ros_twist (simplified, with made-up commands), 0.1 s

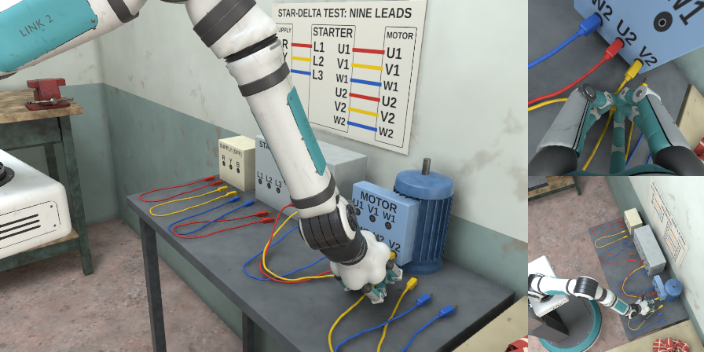R 610 -355 22, 69 -2 -72, -24 -95 -21, 6, tips 0 -11 141, 8 -4 140, 6 6 140, -3 13 141, -12 -8 142. Base. Camera -56 -674 493, 69 63 -35, 68 -74 0

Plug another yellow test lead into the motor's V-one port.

twist: {linear: {x: -0.010, y: -0.003, z: 0.067}, angular: {x: 0.00, y: 0.00, z: 0.00}}
gripper: {position: 0.005}
thumb: {thumb_x: 0.000, thumb_y: 0.000, thumb_z: 0.000}
index: {index_x: 0.000, index_y: 0.000, index_z: 0.000}
middle: {middle_x: 0.000, middle_y: 0.000, middle_z: 0.000}
ring: {ring_x: 0.000, ring_y: 0.000, ring_z: 0.000}
little: {little_x: 0.000, little_y: 0.000, little_z: 0.000}
cmd_vel: {linear: {x: 0.000, y: 0.000}, angular: {z: 0.00}}
